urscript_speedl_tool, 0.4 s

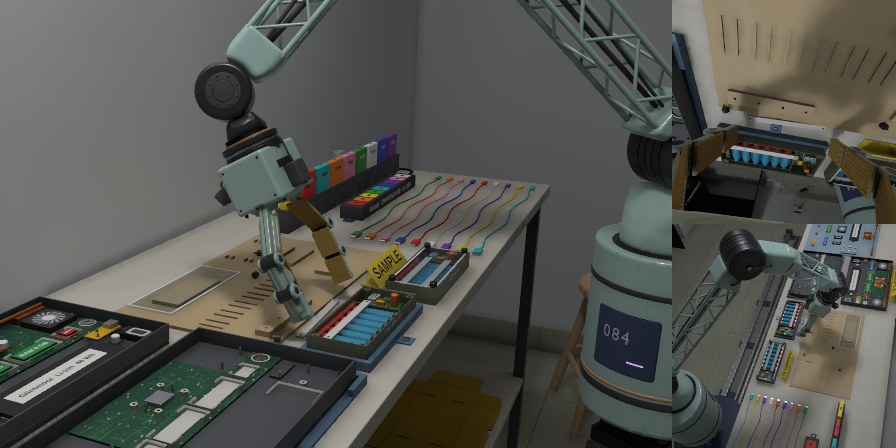R -9 438 1122, 45 88 -16, 34 0 94, 162. Base. Camera 1299, 1 28 96, 100 -2 0

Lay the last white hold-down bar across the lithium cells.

speedl(in_tool([0.014, 0.001, 0.027, 0.00, 0.00, 0.00]), a=5)
rq_move(21)
set_base([0.000, 0.000, 0.000])
